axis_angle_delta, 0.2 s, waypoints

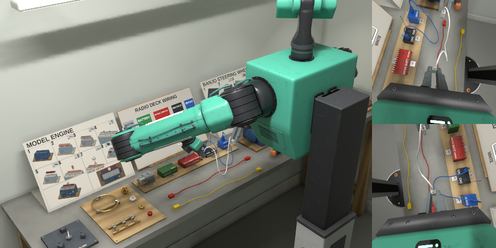R 483 -125 128, 0 44 -90, 100 0 1, 12. L 483 75 125, 1 -55 -84, -100 -1 0, 12. Base. Camera -846 1154 1202, 70 -53 -48, -61 -79 -3

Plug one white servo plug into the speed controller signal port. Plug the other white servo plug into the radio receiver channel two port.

right position: 1.1 1.4 -0.8; rotation: 1.00 0.04 0.00 9.3; gripper: 0.0
left position: 0.8 -2.0 -0.8; rotation: -1.00 -0.03 0.00 9.3; gripper: 0.0
base: 0.0 0.0 0.0
